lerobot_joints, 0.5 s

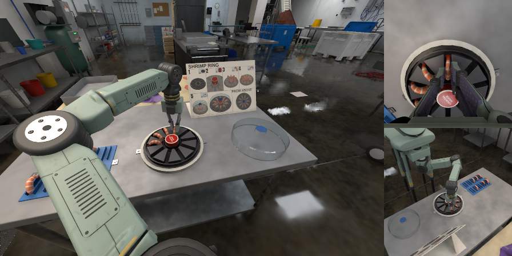R joints -43 110 85 91 70 94 -31, 754 -48 910, 0 0 -100, -32 -95 0, 12. Torso joints 573. Base. Camera 240 -18 1313, 76 -17 -63, -21 -98 0
{"j1.pos": -42.9, "j2.pos": 109.9, "j3.pos": 85.0, "j4.pos": 91.2, "j5.pos": 70.1, "j6.pos": 94.3, "j7.pos": -31.4, "grip.pos": 10, "t1.pos": 572.5, "forward.pos": 0.0, "left.pos": 0.0, "turn_left.pos": 0.0}

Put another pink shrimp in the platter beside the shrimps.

{"j1.pos": -43.2, "j2.pos": 109.5, "j3.pos": 85.4, "j4.pos": 91.8, "j5.pos": 70.5, "j6.pos": 93.7, "j7.pos": -31.6, "grip.pos": 20, "t1.pos": 572.5, "forward.pos": 0.0, "left.pos": 0.0, "turn_left.pos": 0.0}
